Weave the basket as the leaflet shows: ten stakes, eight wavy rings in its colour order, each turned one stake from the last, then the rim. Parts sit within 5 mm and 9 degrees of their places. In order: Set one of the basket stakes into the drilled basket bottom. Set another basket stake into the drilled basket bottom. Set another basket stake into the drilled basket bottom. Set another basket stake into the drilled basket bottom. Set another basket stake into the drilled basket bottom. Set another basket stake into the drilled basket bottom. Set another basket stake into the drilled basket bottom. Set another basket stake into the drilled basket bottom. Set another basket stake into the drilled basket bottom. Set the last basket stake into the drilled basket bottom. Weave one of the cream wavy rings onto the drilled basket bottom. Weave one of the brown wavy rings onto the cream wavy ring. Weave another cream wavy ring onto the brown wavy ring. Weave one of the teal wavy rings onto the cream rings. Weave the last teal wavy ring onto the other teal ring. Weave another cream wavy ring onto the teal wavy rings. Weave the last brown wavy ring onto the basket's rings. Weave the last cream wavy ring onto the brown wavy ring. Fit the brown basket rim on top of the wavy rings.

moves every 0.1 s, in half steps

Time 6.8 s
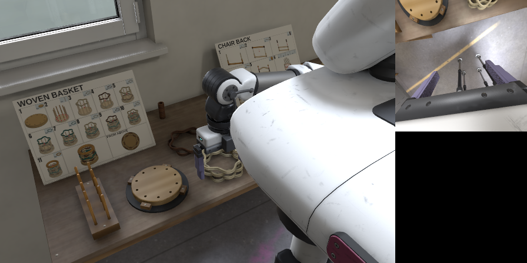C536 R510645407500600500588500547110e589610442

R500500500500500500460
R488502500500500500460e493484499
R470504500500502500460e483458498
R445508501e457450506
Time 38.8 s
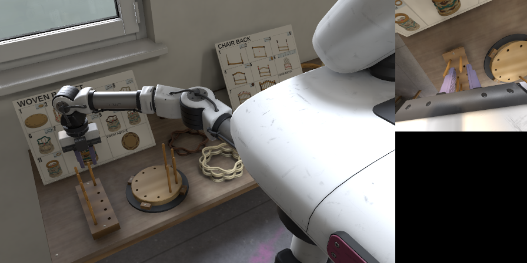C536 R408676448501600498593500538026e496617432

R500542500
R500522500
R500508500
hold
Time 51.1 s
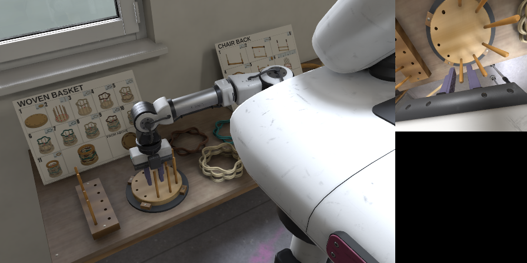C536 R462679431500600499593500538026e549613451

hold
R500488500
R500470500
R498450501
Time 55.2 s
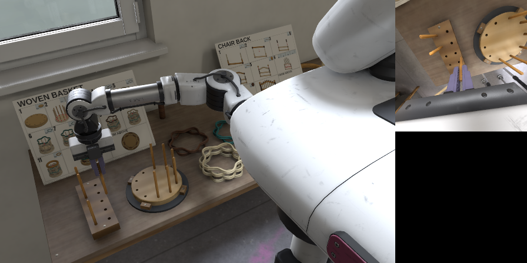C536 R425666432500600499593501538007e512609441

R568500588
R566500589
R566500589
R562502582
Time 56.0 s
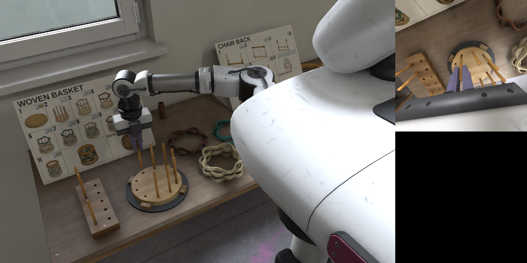C536 R446670459500600498593501538007e535611449

hold
hold
hold
R499508498
R501516497
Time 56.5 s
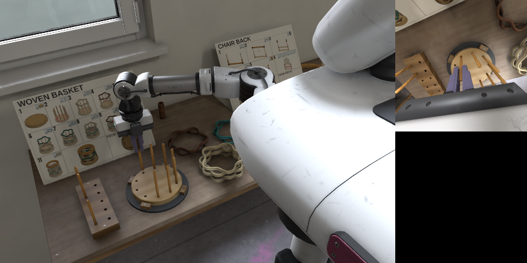C536 R446672460500600499593501538007e535612449

R501524497
R500526500
R500526500
R500524500
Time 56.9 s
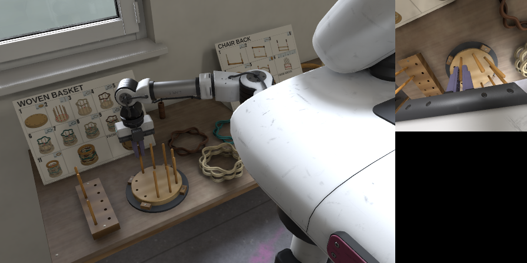C536 R447677460500600499593501538007e535615450

R500516500
hold
hold
R500504500499500498519
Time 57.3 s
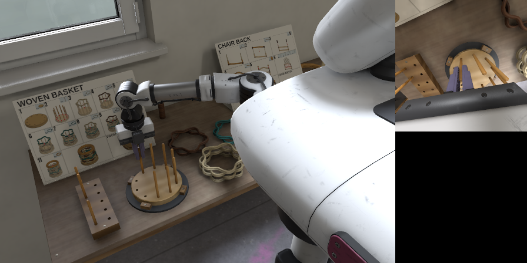C536 R447678460500600499593501538007e535616450

hold
hold
hold
hold
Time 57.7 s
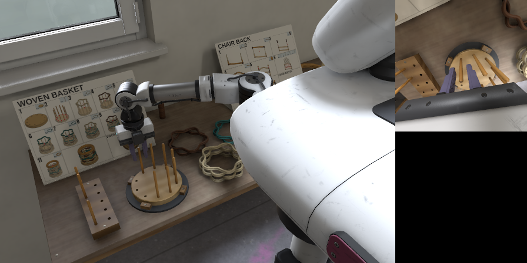C536 R447679460500600498593500538026e535616450

hold
R500488500
R500470500
R498450501
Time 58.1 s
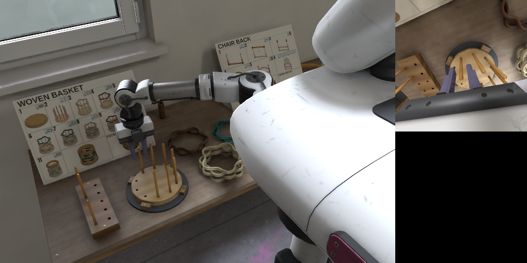C536 R447676460500600498593500538026e535614449

R496434497
R486434492
R471452482
R451474470
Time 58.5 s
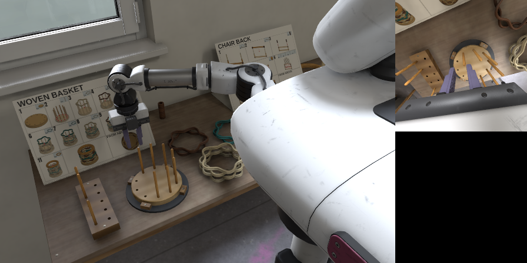C536 R445665458500600498593500538026e532608448

R431490458
R418498452
R413500448
R412500446501500502500
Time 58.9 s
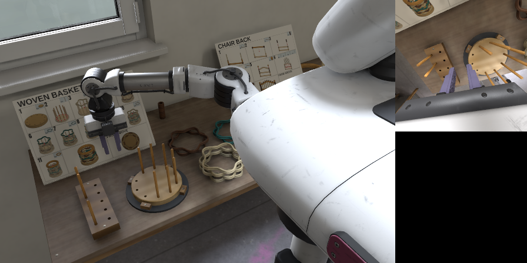C536 R427662448501600498593500538026e516608443

R412500446
R417502450
R425508455
R441522464
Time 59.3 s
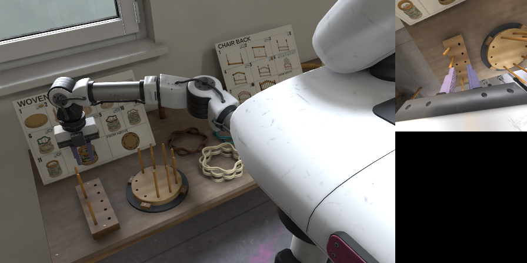C536 R409663438501600498593500538026e498610433

R462542478
R481556490
R494564497
R499560498
